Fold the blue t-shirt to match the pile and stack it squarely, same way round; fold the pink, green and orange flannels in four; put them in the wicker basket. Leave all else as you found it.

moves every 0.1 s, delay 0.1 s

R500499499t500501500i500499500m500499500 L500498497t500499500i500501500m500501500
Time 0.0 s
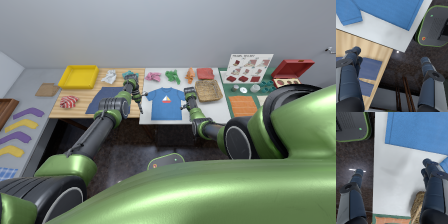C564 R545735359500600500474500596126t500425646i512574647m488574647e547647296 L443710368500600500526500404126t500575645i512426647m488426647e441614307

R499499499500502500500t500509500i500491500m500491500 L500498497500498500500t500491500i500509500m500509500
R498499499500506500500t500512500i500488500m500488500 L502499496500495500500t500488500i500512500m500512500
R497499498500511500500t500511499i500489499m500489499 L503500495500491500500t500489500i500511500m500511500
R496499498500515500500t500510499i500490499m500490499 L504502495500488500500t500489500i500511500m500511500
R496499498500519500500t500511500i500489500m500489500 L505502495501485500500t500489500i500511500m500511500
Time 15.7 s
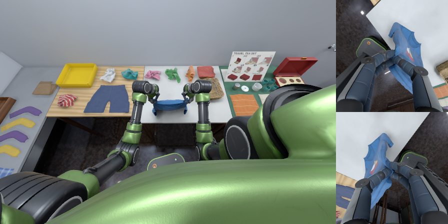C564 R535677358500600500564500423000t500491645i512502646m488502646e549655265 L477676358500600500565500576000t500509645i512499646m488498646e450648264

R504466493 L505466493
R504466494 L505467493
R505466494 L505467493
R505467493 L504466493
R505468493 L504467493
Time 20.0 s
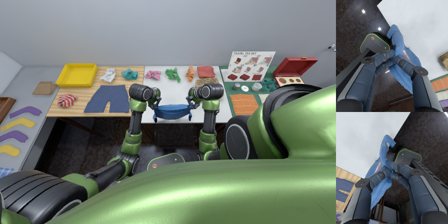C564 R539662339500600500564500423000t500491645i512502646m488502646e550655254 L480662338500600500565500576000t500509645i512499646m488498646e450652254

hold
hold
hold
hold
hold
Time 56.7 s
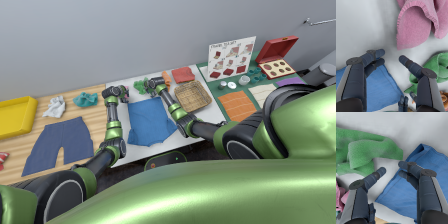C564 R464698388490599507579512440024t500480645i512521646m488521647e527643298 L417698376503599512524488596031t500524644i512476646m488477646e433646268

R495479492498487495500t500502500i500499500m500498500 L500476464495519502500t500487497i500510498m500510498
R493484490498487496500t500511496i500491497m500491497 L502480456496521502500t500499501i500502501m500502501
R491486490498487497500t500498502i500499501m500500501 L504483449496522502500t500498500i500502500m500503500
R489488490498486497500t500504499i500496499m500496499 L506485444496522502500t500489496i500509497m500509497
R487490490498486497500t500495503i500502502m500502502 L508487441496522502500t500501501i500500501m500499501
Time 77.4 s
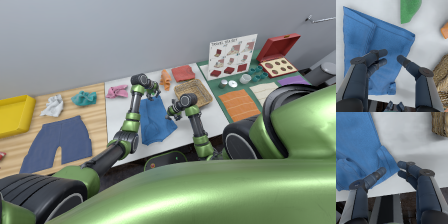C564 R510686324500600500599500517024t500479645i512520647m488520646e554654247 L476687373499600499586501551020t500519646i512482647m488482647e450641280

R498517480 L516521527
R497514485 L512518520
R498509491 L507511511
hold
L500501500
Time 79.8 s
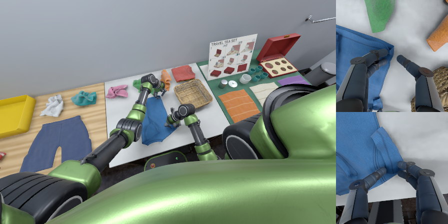C564 R509699317500600500598500518024t500479645i512520647m488520646e557653240 L485700383499600499586501551020t500519646i512482647m488482647e454633290

hold
hold
hold
Rt500504500i500495500m500496500 L498501498t500495500i500504500m500504500
Rt500505500i500494500 L497501498i500505500m500505500
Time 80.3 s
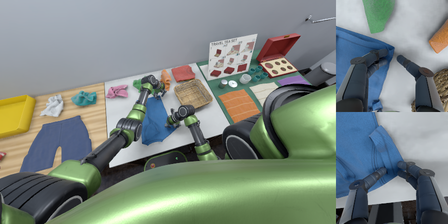C564 R509700317500600500598500518022t500480645i512519647m488519646e557653240 L484702383500600500586501551018t500518646i512483647m488483646e454633290

R499499499t500505500i500494500m500495500 L496500497t500495500i500505500
Rt500505500i500494500m500495500 L496500497t500495500i500505500m500504500
Rt500505500i500494500m500495500 L496500497t500495500i500505500m500504500
Rt500505500i500494499m500495500 L496500497t500495500i500504500m500504500
R499500499t500505500i500494499m500495500 L496500497t500495500i500504501m500504501
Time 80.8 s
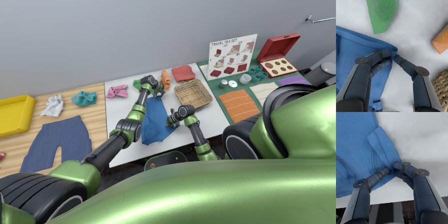C564 R509700317500600500598500518006t500488645i512510647m488512647e557653240 L483702382499600500586501551002t500510646i512491646m488491646e453634289

Rt500505500i500494500m500495500 L497500497t500495500i500504501m500504501
Rt500505500i500495500m500495500 Lt500494499i500504500m500504500
Rt500505500i500495500m500495500 Lt500494500i500505500m500505500
Rt500505500i500494500m500495500 L499501498t500498499i500506499m500506499
Rt500506499i500494499m500494500 Li500506499
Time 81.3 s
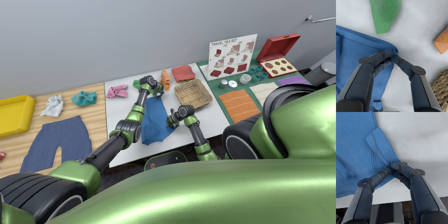C564 R508700317500600500598500518000t500492647i512506648m488506647e557653240 L482701382500600500586501551000t500508647i512494648m488494648e453635288

Rt500508497i500493497m500495498 Lt500486493i500510495m500510495
Rt500519490i500484492m500486493 Lt500475487i500516491m500516491
Rt500528483i500476487m500479488 Lt500468480i500522487m500523487
Rt500531480i500474485m500477487 L500501499m500523487
hold
Rt500529481
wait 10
R499496499 L500499499501500499500
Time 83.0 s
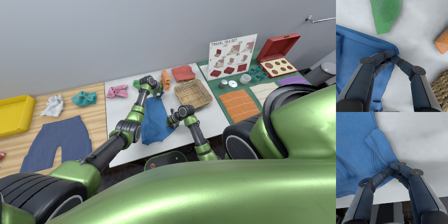C564 R508700317500600500598500518000t500495646i512504648m488503647e557653240 L482701381500600500586501551000t500506646i512497646m488495647e453635288

R498492499500501500500 L500496499501500498500
R497487499 L499493498501500496500
R496484498500502500500t500528482 L498490498502500495500
R494482497500503499500 L497489498502500494500
R492481496500503499500 L497489498502500493500
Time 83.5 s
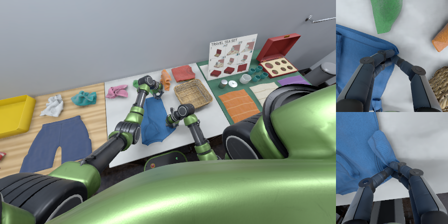C564 R507695316500600500599500516000t500495645i512504648m488503647e558653240 L482699381505600501586495551000t500506646i512497646m488495647e451636286

R490481496500503500500 L496490498502501492500
R487481496 L494491497503501491500
R485482495500502500500 L493491497503502491500
R483483494500502500500 L491491497503501490500
R481485493500502500500 L491492497503502490500
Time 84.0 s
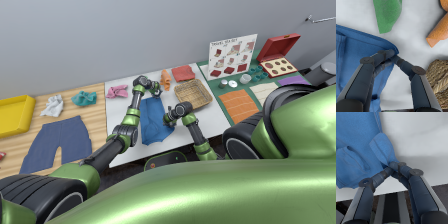C564 R502688315500600500599500513000t500495645i512504648m488503647e558653243 L480695380517598505586483549000t500506646i512497646m488495647e448639283

R481487494500502500500 L490494497503501490500
R480490494500502500500 L491495497503501490500
R481494494499502500500 L491498496503501490500
R480497493500502501500 L492499496503502490500
R479500493500502501500 L491500496504502489500
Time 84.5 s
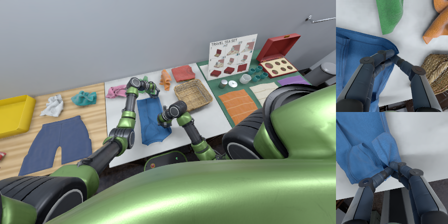C564 R494684313500600500600500510000t500495645i512504648m488503647e558654247 L476694379532595508583468546000t500506646i512497646m488495647e444641280

R479502492 L491500497504501489500
R479503493500502500500 L491500497504501489500
R479504492 L492500497504501489500
R478505492500502500500 L492501497504501489500
R479506492 L493502497504501489500
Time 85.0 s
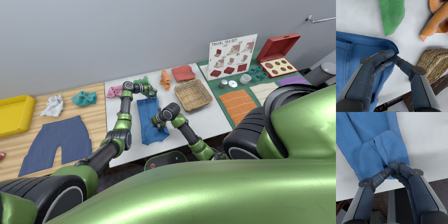C564 R485686310500600500600500507000t500495645i512504648m488503647e558654250 L473694379546588513577453542000t500506646i512497646m488495647e440642278

R480506493500501501500 L493501498504501489500
R481507493500501501500 L493501498503501490500
R482509493500502501500 L494502498503501491500
R483511494500502500500 L495503498503501491500
R484513494500502500500 L495503498503501491500
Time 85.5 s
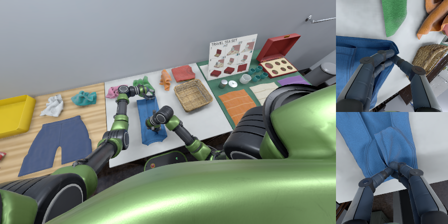C564 R477689307500600500600500505000t500495645i512504648m488503647e557655253 L471695378559579516570440539000t500506646i512497646m488495647e437641279

R485514494 L495503498503501491500
R487514494500501500500 L496504498503501492500
R490512495500501500500 L497503499503500494500t500471482
R492510496 L498502499502500495500
L499501499
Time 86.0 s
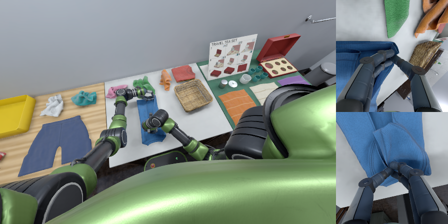C564 R472695306500600500600500503000t500495645i512504648m488503647e556655254 L469696378567572519563431536000t500505646i512497646m488495647e435640281

hold
hold
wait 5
R501500499
hold
hold
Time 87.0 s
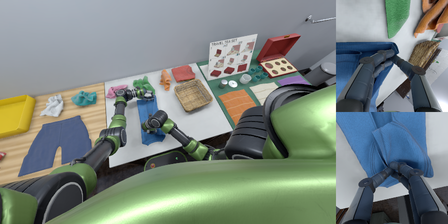C564 R471696305500600500600500503000t500495645i512503647m488503647e556655254 L469696378568571519562430535000t500505645i512497646m488494647e434640281

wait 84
R501501499 L500500499
R502502499 L499500499
R503503499 L499501498
R503503499
R503503499 L499501498
R503503499
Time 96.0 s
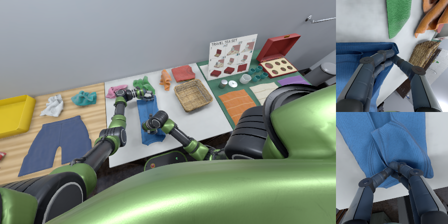C564 R472697305500600500600500503000t500495645i512503647m488503647e557655254 L469697378568571519562430535000t500505645i512497646m488494647e434640281

R502502499 L499500499
hold
hold
R500500499
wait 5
L499500499500500502500
Rt500521487i500483490m500484491 L498501498499500503500t500478487i500515491m500517491
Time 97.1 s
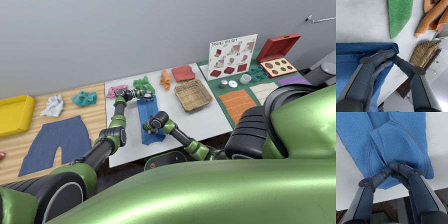C564 R472697305500600500600500503000t500495645i512503647m488503647e557655253 L469697378568571519562430535000t500505645i512497646m488494647e434639281

R500499499t500503496i500499496m500500497 L496502497499500506500t500496495i500500497m500502496
R500498499t500487500i500514499m500514500 L495503496498500507500t500512500i500486500m500489500
Rt500483501i500515500m500516501 L495503496498500509500t500516501i500484501m500486500
R500497499t500483502i500516501m500517501 L495503496497500510500t500517502i500484501m500486501
R501497500t500493500i500508500m500508500 L496501497497500510500t500508500i500493500m500493500
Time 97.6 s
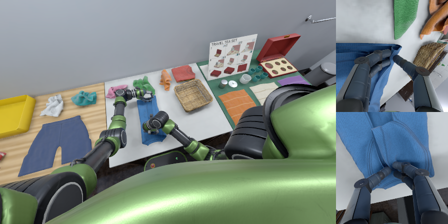C564 R472697305500600500600500503016t500482645i512515646m488515647e557655254 L467699377561577517569437537016t500517645i512484646m488484646e435641279

R501497500t500499500i500503500m500503500 L497499498497500511500t500502500i500498500m500498500
R501497500 L497499499497500511500t500499500
R500496499i500499500m500499500 L498498500497500511500i500499501
R500495499 L499498500497500510500
R501495499 L499497500497500510500
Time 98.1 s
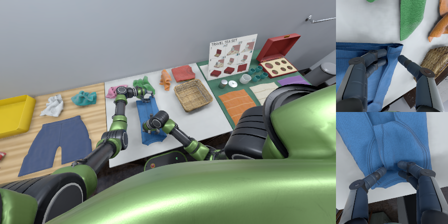C564 R473696305500600500600500503024t500479646i512520646m488520647e557655254 L465699377548586513577450539024t500521646i512480647m488480646e437642278

R501494499 L499498499497500510500
R501494499 L499497499497500511500
R501493499 L499498499497500511500
R502493500 L498497499497500511500
R504491500 L497497499497500510500
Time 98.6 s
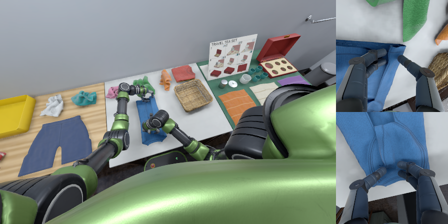C564 R473694305500600500600500503024t500479646i512520646m488520646e557655254 L464699376535593509584465541024t500521646i512480647m488480646e439642279

R507489501500501500500 L496496498497500510500
R511487501 L495496498498500510500
R514486502 L495495498498500510500
R514487502 L495496498498500508500
R512490502 L496497498498500506500
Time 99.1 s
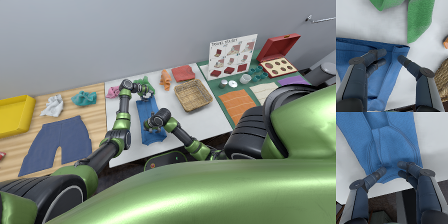C564 R477689306500600500600500502024t500479646i512520646m488520646e558655252 L462697376521598506588479542024t500521646i512480647m488480646e440641279

R508494500 L497498498
L498499499500500502500
L499499499
hold
hold
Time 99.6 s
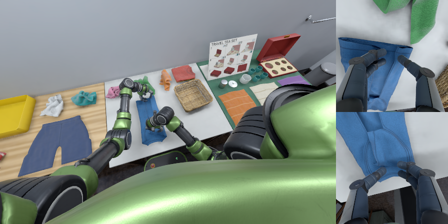C564 R479687307500600500600500502024t500479646i512520646m488520646e559654251 L460697376517599505589483543024t500521646i512480647m488480646e441641279

hold
hold
R506497504500499500500t500502500i500499500m500499500 L500496499500501501500t500498499i500502499m500501500
R512494510t500507498i500495499m500495499 L499491499499501503500t500492498i500507498m500505499
R519491518500498500500t500503499i500498500m500498500 L497486499499502505500t500497499i500503499m500502500
R522490524501497500500t500499500 L495484499498502507500t500493497i500506498m500506498
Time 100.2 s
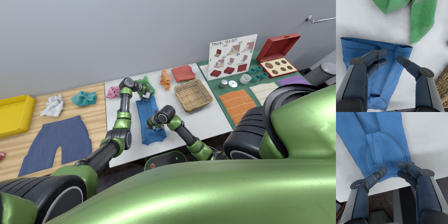C564 R482685309500600499600500503016t500483644i512517646m488517646e558654251 L460695376514599504590486542016t500516644i512484646m488483646e441641280

R522492531501497500500i500501501 L492486498498503507500t500503501i500498501m500499501
R520494536500497500500t500498501 L487488498499503506500
R516496541500497500500 L482490496499503505500
R513497545500497499500 L477492494499502504500
R510497548501497499500 L475493493499502504500
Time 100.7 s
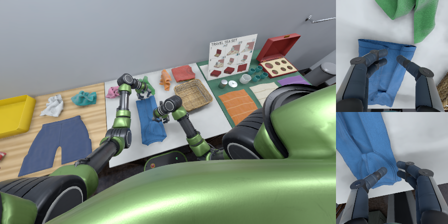C564 R490683325499600500600501508020t500481645i512518647m488518646e551655257 L454690375506600502592494538019t500519645i512482646m488482647e440640281

R507498549500497499500 L473495492499502504500
R503498549500497500500 L474496492499503504500
R499498549500497500500 L477496493499502503500
R494499547501497500500 L480497495499502502500
R489500545501497500500 L484499496499502502500
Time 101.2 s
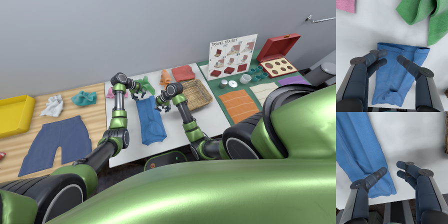C564 R491683346500600499599500512020t500481646i512518647m488518646e543654273 L444689372501600500593499535020t500519645i512482647m488482647e437641280

R484501544501497500500 L487500497
R480503543500497500500 L488501496500502501500
R477505543501497500500 L490501497
R476506542501497500500 L491502497
R475508540501497500500 L493503498500501500500
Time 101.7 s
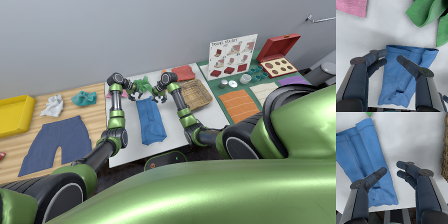C564 R483685364500600500599500517020t500481646i512518647m488518646e536648291 L439689371500600500594500533020t500519645i512482647m488482647e436641280

R475509538501497500500 L495504498500502500500
R477513533500497500500 L497505498
R479515529 L499506499
R483516521501498500500 L500507499
R486515515 L500506499
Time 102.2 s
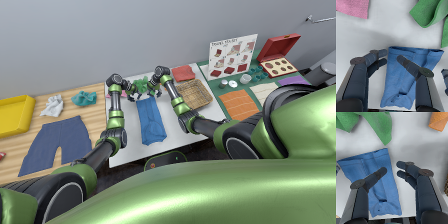C564 R474690378501600499598500521020t500481646i512518647m488518646e528640304 L437692371500600500595500532020t500519645i512482647m488482647e435640279

R491510508501499501500 L500504499
hold
hold
hold
hold
R500502499 L501502498
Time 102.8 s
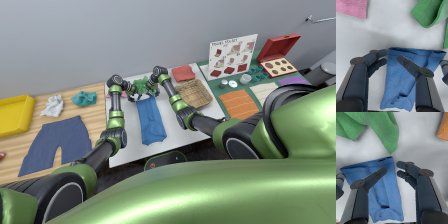C564 R472693381500600500598500521020t500481646i512518647m488518646e527639306 L437693371500600500595500532020t500519645i512482647m488482647e435640279

R499506500 L501505497
R498510501 L501510496
R497513502 L501513496
R497515502 L500515496
R497515502 L500516496
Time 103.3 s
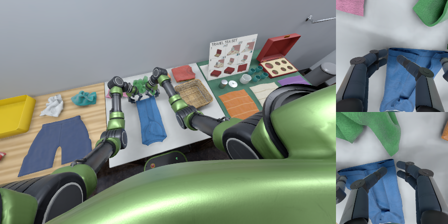C564 R471697381500600500598500521020t500481646i512518647m488518646e526638307 L437697370500600500595500532020t500519645i512482647m488482647e435641278

R497513501 L500514496
R498510501 L501511497
R499506500 L501506498
hold
hold
